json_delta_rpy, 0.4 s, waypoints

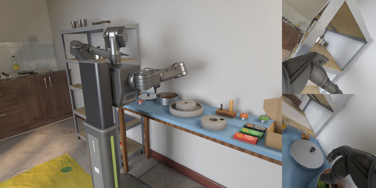R 582 125 107, 25 21 -94, 72 61 33, 42, tips 13 12 105, 20 66 105, 6 67 105, -8 34 55, -18 33 50. L 474 385 422, 99 -4 -15, -5 -100 -6, 81, tips 13 10 103, 18 -89 104, 3 -89 105, -11 -90 102, -24 -88 86. Base. Camera -674 -913 556, 69 67 -28, 68 -73 -5

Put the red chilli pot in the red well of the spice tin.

{"right": {"position": {"x": -1.6, "y": -2.7, "z": 0.7}, "rotation": {"roll": -0.1, "pitch": 0.6, "yaw": 0.4}, "thumb": {"thumb_x": 0.0, "thumb_y": 0.1, "thumb_z": 0.0}, "index": {"index_x": 0.0, "index_y": 0.8, "index_z": 0.2}, "middle": {"middle_x": -0.1, "middle_y": -0.3, "middle_z": 0.4}, "ring": {"ring_x": -0.1, "ring_y": 0.2, "ring_z": -0.8}, "little": {"little_x": 0.3, "little_y": 0.1, "little_z": -0.4}}, "left": {"position": {"x": -1.5, "y": -3.4, "z": 1.9}}, "base": {"forward": -28.5, "left": -78.7, "turn_left": 12.4}}
